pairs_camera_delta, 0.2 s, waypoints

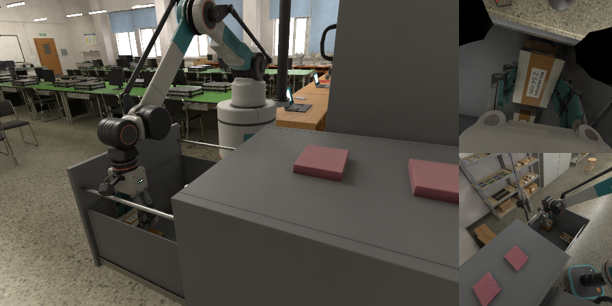R -259 184 731, 4 92 38, -88 -15 44, 69. Camera 569, -3 -92 -38

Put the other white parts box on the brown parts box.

position x=-3 y=+33 z=+12 rotation rx=+0.0 ry=-0.1 rz=+0.0 grip=-3
